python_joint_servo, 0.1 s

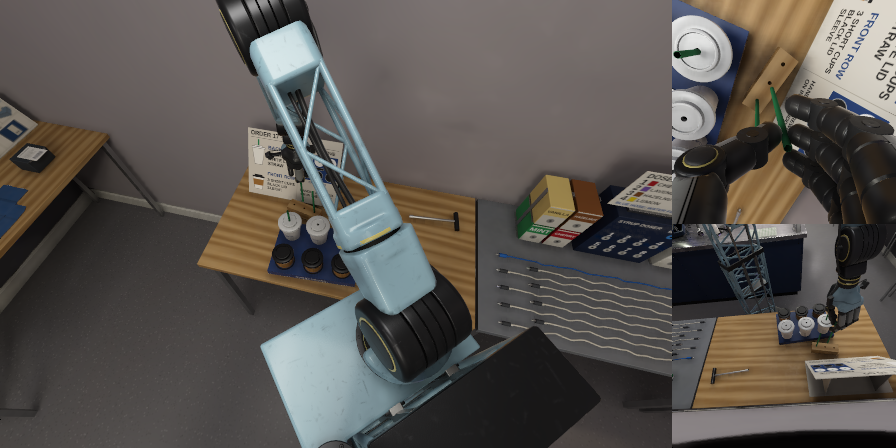R joints -3 53 -14 101 27 19 -10, 759 -101 283, 14 -5 -99, 93 -34 15, 4, tips 0 -14 176, 30 9 178, 0 13 179, -30 10 178. Torso joints 839. Base. Camera 1 169 1177, 47 -26 -84, -49 -87 0
arm.servo_j([-0.053, 0.929, -0.243, 1.771, 0.475, 0.340, -0.173])
arm.gripper.move(0.004)
arm.move_thumb(0.000, -0.014, 0.176)
arm.move_index(0.030, 0.009, 0.178)
arm.move_middle(0.000, 0.013, 0.179)
arm.move_ring(-0.030, 0.010, 0.178)
torso.move(0.839)
base.move(0.000, 0.000, 0.000)

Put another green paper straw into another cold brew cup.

arm.servo_j([-0.072, 0.847, -0.264, 1.836, 0.459, 0.363, -0.165])
arm.gripper.move(0.000)
arm.move_thumb(0.000, -0.013, 0.176)
arm.move_index(0.030, 0.010, 0.178)
arm.move_middle(0.000, 0.010, 0.178)
arm.move_ring(-0.030, 0.011, 0.178)
